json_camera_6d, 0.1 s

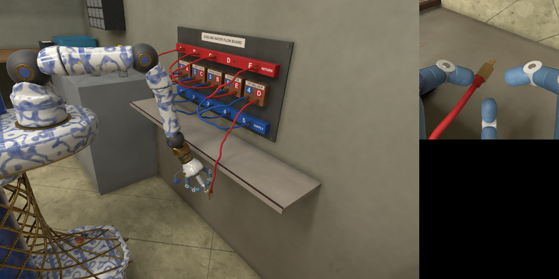R -20 212 1059, 47 84 26, -26 -16 95, 36, tips 0 -26 133, 23 13 133, -22 13 132. Base. Camera 1314, 4 -89 -46
{"arm": {"position": [-0.020, 0.212, 1.059], "rotation": [-0.845, 0.515, -0.141, -0.255, -0.157, 0.954], "gripper": 0.036, "thumb": [0.000, -0.026, 0.133], "index": [0.023, 0.013, 0.133], "middle": [-0.022, 0.013, 0.132]}, "base": [0.000, 0.000, 0.000]}

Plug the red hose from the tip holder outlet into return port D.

{"arm": {"position": [-0.002, 0.228, 1.067], "rotation": [-0.857, 0.496, -0.139, -0.244, -0.154, 0.957], "gripper": 0.036, "thumb": [0.000, -0.026, 0.133], "index": [0.023, 0.013, 0.133], "middle": [-0.023, 0.013, 0.132]}, "base": [0.000, 0.000, 0.000]}
